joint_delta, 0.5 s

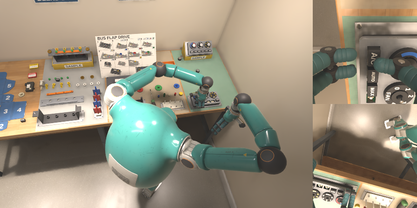R joints 2 132 20 126 -49 75 62, 290 -301 245, 0 0 -100, -93 36 0, 126, tips 0 -75 146, 12 74 147, -12 74 147. L joints 94 14 -75 68 -96 87 116, 467 -88 53, 3 1 -100, 73 68 3, 19, tips 0 19 130, 12 -17 130, -12 -17 130. Torso joints 485. Base. Camera -397 -238 1217, 49 26 -83, 58 -81 8

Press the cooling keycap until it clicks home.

R500499500498499501499500i500500500m500500500 L481488495482497482490501t500501499i500500500m500500500 B500500500
